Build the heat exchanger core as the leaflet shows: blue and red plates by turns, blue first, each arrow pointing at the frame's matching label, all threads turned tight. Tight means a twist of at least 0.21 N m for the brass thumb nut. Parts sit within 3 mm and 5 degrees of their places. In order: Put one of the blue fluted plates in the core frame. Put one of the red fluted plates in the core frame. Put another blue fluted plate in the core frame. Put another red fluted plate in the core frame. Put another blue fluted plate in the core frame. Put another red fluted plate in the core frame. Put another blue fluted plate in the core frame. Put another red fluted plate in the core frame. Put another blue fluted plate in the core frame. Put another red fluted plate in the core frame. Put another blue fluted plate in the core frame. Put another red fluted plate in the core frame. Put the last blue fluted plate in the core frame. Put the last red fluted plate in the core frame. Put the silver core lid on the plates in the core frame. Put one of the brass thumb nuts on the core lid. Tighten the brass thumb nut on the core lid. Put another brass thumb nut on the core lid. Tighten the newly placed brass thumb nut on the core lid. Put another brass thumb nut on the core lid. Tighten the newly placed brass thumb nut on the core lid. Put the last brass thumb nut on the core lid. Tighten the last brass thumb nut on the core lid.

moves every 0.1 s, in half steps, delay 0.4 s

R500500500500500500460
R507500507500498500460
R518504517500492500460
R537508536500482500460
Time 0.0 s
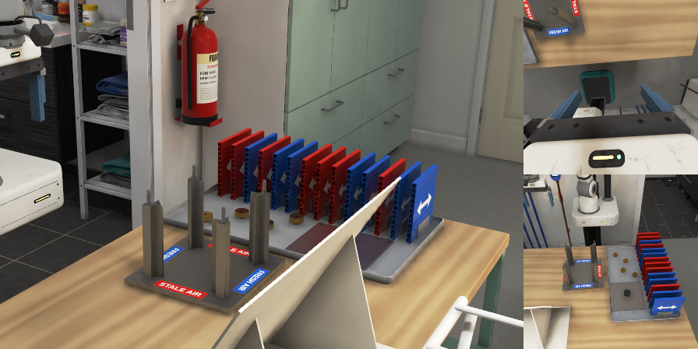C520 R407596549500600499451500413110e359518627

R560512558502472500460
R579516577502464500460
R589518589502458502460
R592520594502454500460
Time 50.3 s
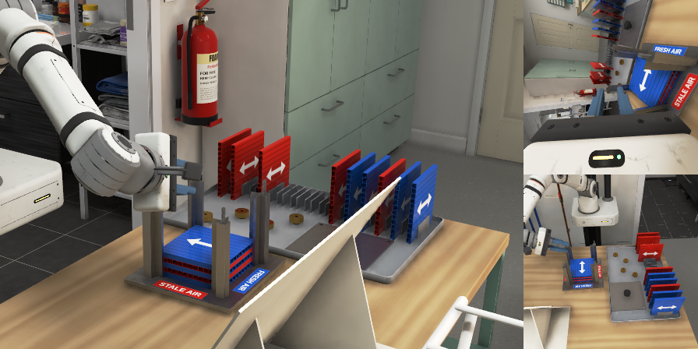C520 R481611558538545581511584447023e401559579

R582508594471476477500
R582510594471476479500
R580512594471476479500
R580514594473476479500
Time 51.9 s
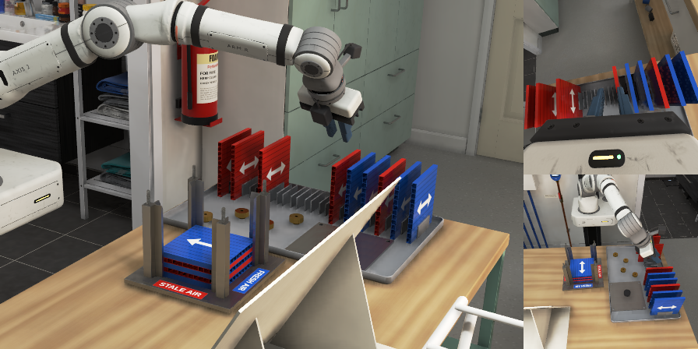C520 R544621632527581552584506446023e439576623

hold
hold
hold
hold
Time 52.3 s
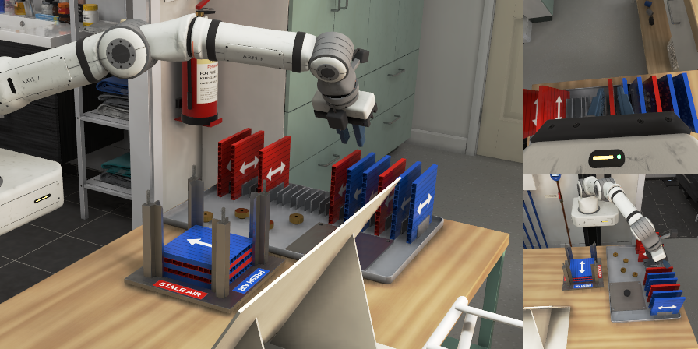C520 R549625636528582550587500450023e441580624

R498508500500498500500
R498520500500498498500
R498534502
R498540502
R500538502
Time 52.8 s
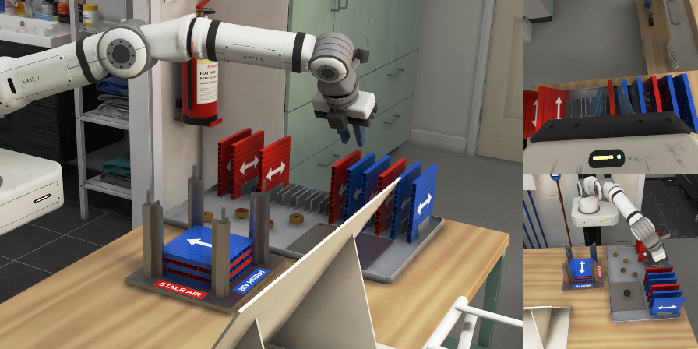C520 R549625636529582550587500450023e441580624

R500530500
hold
R498502500
hold
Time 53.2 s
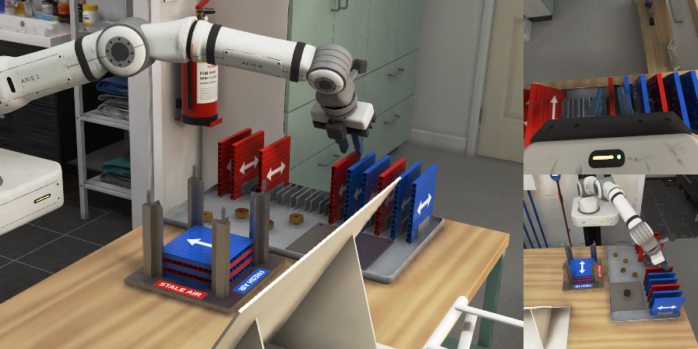C520 R549632636529581551587500451023e441580624

R500500500500500500484
hold
hold
hold
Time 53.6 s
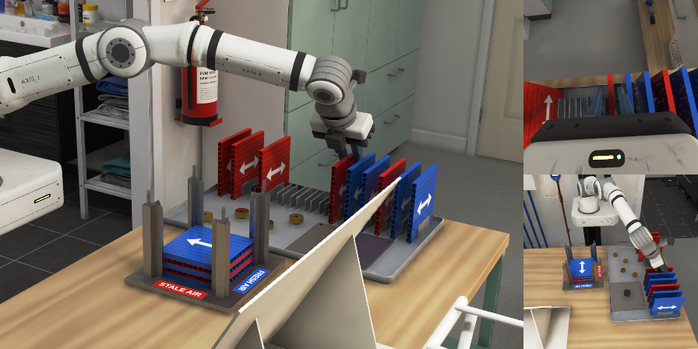C520 R549635636529581550587500451023e441580624

hold
hold
hold
R500500500500500500497
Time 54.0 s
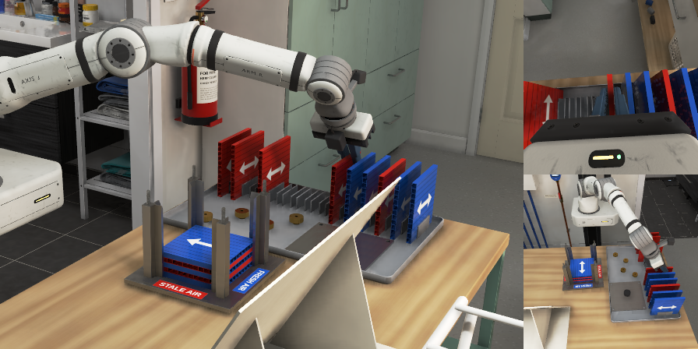C520 R549635636529581550587500451009e441580624

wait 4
R500486500
R498470498498500500500
R493450493496500501500
R481438481491500503500
R459450451480504501500
R439466425466504497500
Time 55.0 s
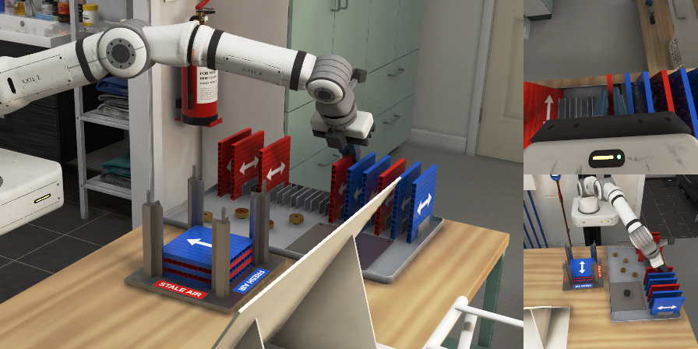C520 R549631636529582550587500451008e441579624

R429476412457504491500
R435482413452504486500
R448484421453504480500
R456482432453502476500
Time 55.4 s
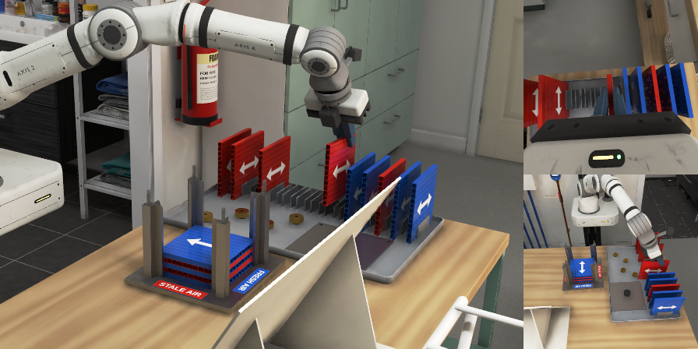C520 R541623627530588538586493449008e433565624

R461484439456500473500
R466484446458500469500
R466482448461500467500
R464480450461498465500
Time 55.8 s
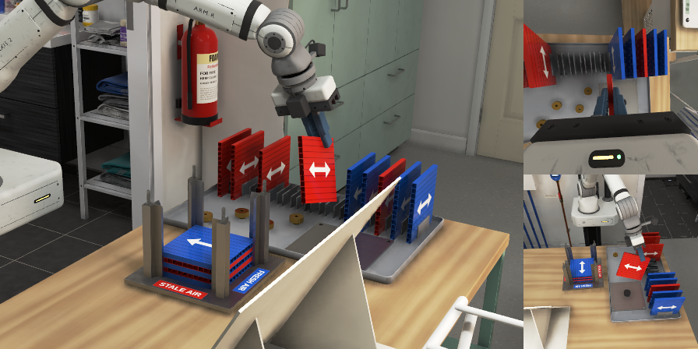C520 R530619610543590508582465454008e417545626

R453478450466494462500
R445478451470492463500
R450482460480494471500
R465490478493494483500
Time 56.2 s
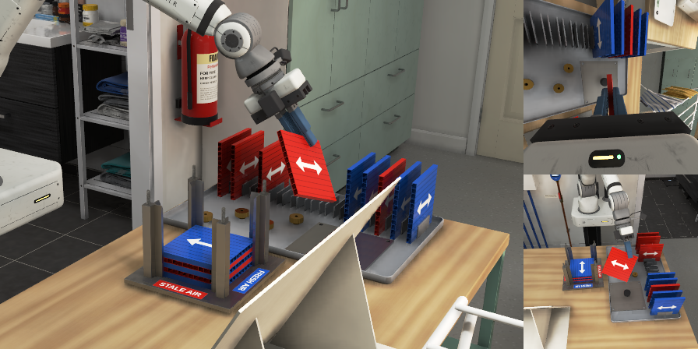C520 R523615599562576484570436468008e404533629

R476494486500494490500
R476494486499494492500
R474492486500494490500
R474492488498494489500
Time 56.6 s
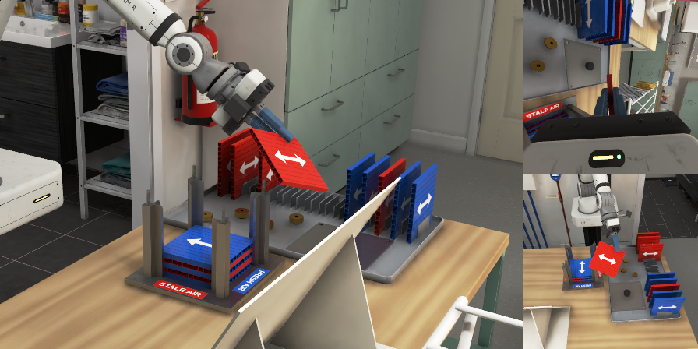C520 R514612592578558477556419482008e393528629

R474494486498494489500
R455490475501490484500
R429484462504480476500
R408484457508472473500
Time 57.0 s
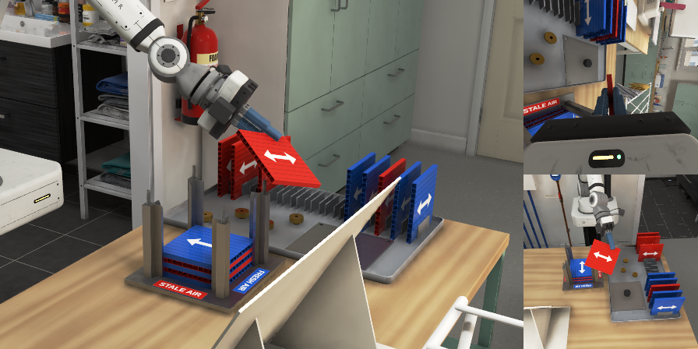C520 R508611589583552480550415485008e389526627

R401486458512470476500
R407494463515472480500
R416496468515474482500
R435502477512480488500
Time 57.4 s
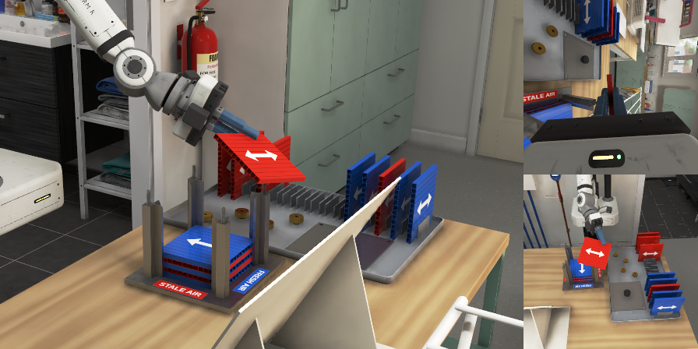C520 R495608582591540492539409489008e382524623

R459508487509486493500
R481508495505494497500
hold
hold
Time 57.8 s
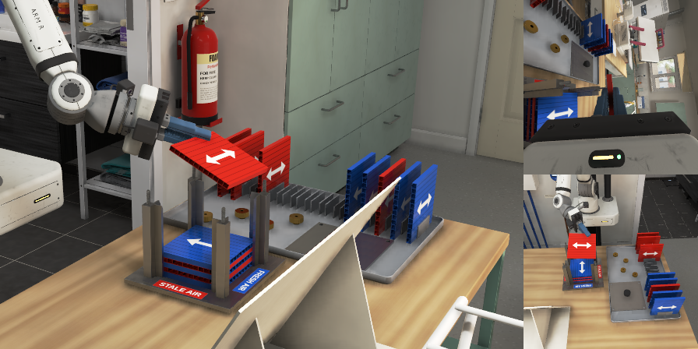C520 R477608575595528513530406486008e376524615

hold
hold
hold
R502510498
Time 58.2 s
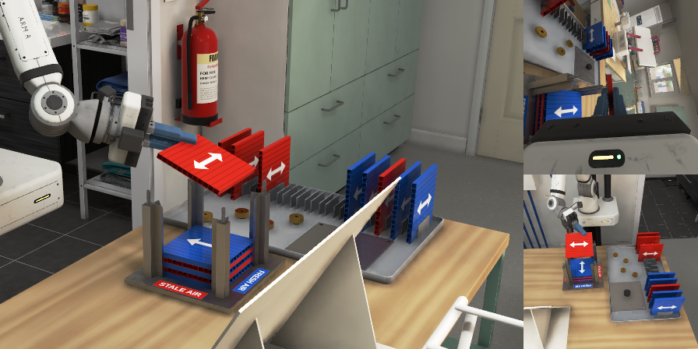C520 R475609575595527515529406485008e376525613

R503522496
R503534494
R501542494
R500548498
R500550500
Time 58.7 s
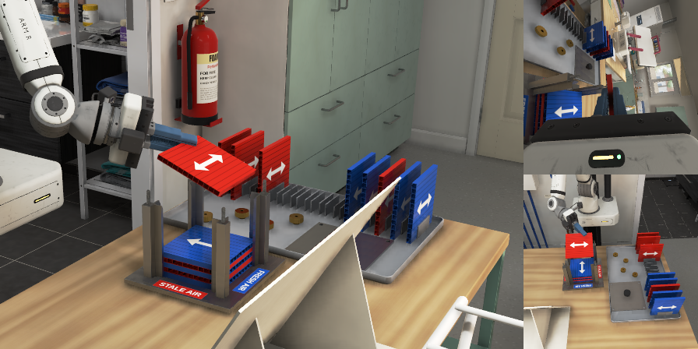C520 R476611574595527515529406485008e378526611

R500558500
R500566500
R500570500
R502564500
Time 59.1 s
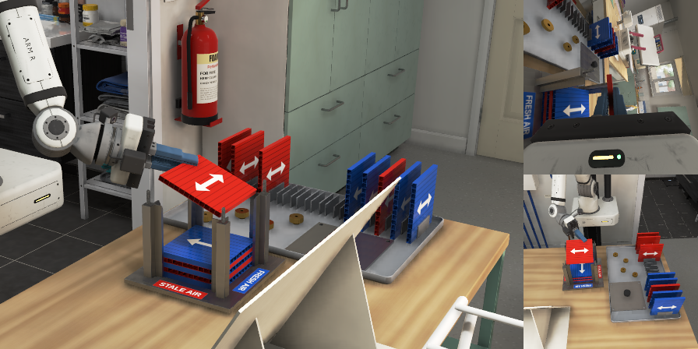C520 R476620574595527515529406485008e383530606

R502548500
R502532500498498500515
R500514500
R502504500500500500500
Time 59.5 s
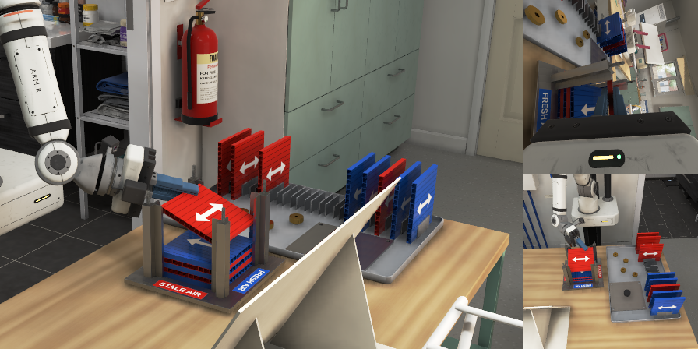C520 R476634574595527515529406485008e390537598

hold
R500500500
hold
hold
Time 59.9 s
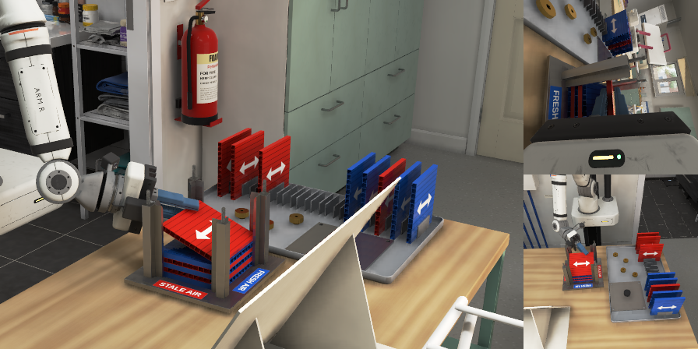C520 R476638573595527516529405485023e392540595

hold
R498512502
R493522503
R480522511
R465510519
R456496523503508507500
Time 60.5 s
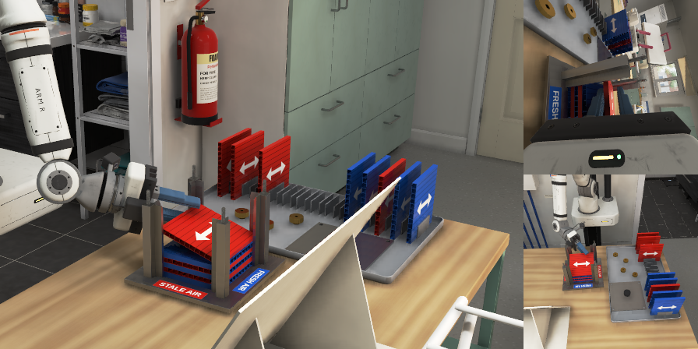C520 R476639574595527516529405485023e393540595

R458486524508518515500
R461478526514532527500
R462474524519542533500
R464474523523548536500
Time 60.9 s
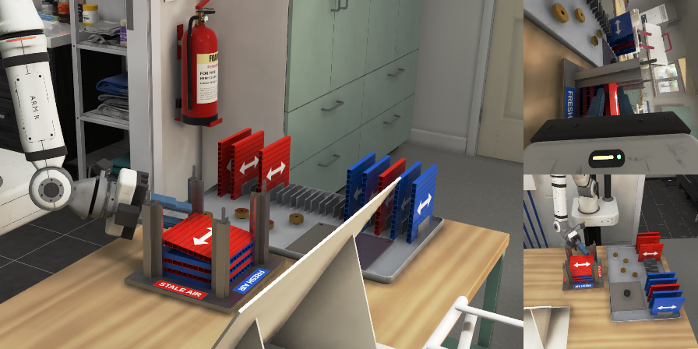C520 R470642576595528514530406484023e391539595

R467476519523552536500
R471474516523554536500
R473470514523554534500
R474468510525554532500
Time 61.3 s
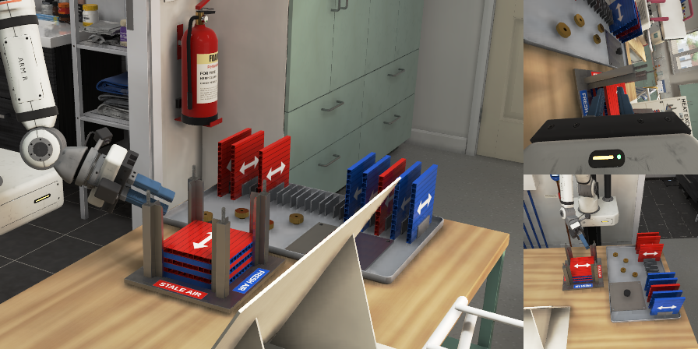C520 R462637581588547493542417463023e380526613

R472466508527556533500
R470462509531554533500
R468458511535552532500
R466456511539550533500
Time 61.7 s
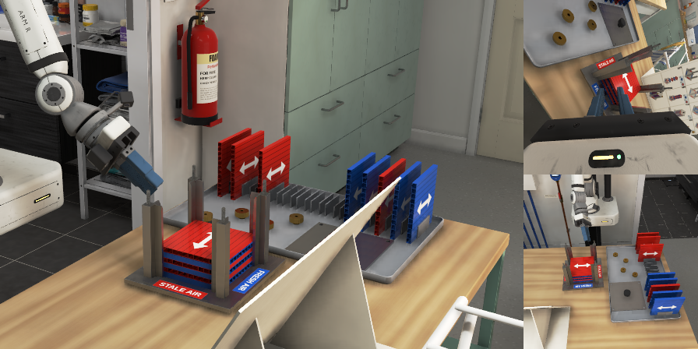C520 R457631584568569473539436434023e367519631

R466452509539548533500
R466448509539546535500
R464448508539546535500
R467452505535542532500
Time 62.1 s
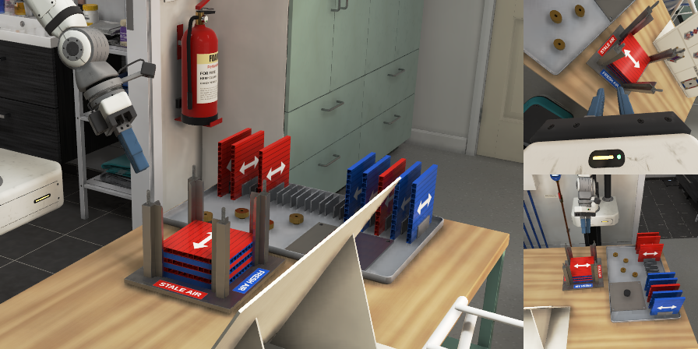C520 R449621587535590474517467407023e360517637

R471458503528534527500
R480470501519524521500
R488482500512516514500
R494492499507508507500
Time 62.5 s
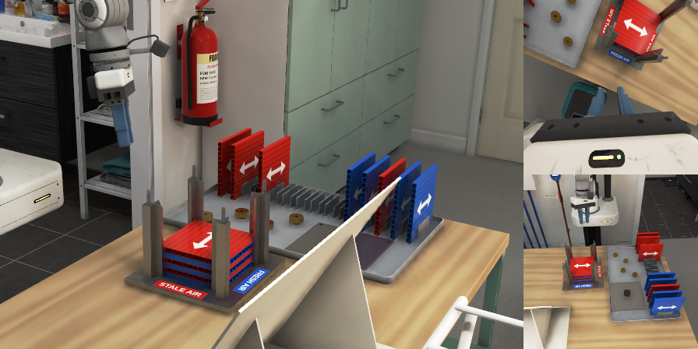C520 R443611589511599490494491401023e361517636

hold
hold
hold
hold
